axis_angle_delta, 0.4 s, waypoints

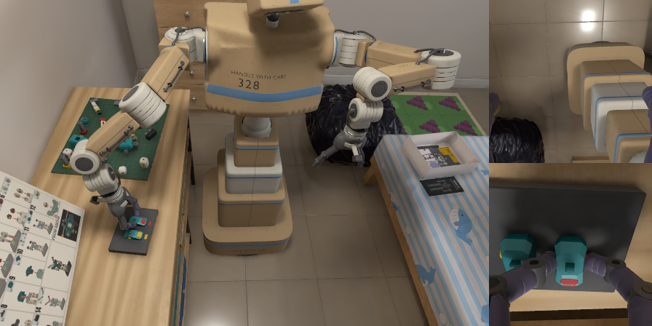R 433 -443 818, 4 21 -98, -99 15 -1, 21, tips 0 -18 145, 0 20 146. L 345 220 997, 0 0 -100, 0 -100 0, 126, tips 0 75 146, 0 -74 147. Base. Camera 943 -171 1784, -61 9 -79, 6 100 7

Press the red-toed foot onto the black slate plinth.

right position: -0.1 0.1 -1.1; rotation: -0.11 0.95 -0.29 0.2; gripper: 0.7; thumb: 0.0 4.2 -2.9; index: 0.0 -5.6 -4.8
left position: 0.0 0.1 0.0; rotation: 0.06 1.00 0.02 0.1
base: 0.0 0.0 0.0
